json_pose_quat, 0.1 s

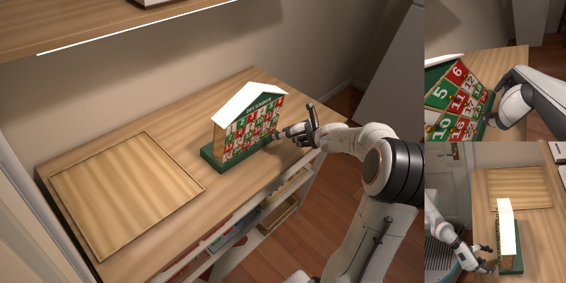R 579 -391 92, 71 30 -64, 18 -95 -24, 45, tips 23 20 176, 21 111 178, 9 62 105, -14 57 94, -30 55 84. Base. Camera 89 345 852, 55 -44 -71, -58 -81 6
{"arm": {"position": [0.579, -0.391, 0.092], "rotation": [0.148, -0.905, -0.035, -0.397], "gripper": 0.045, "thumb": [0.023, 0.020, 0.176], "index": [0.021, 0.111, 0.178], "middle": [0.009, 0.062, 0.105], "ring": [-0.014, 0.057, 0.094], "little": [-0.030, 0.055, 0.084]}, "base": [0.000, 0.000, 0.000]}

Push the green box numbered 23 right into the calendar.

{"arm": {"position": [0.541, -0.395, 0.103], "rotation": [0.149, -0.905, -0.036, -0.398], "thumb": [0.021, 0.021, 0.177], "index": [0.021, 0.112, 0.178]}}
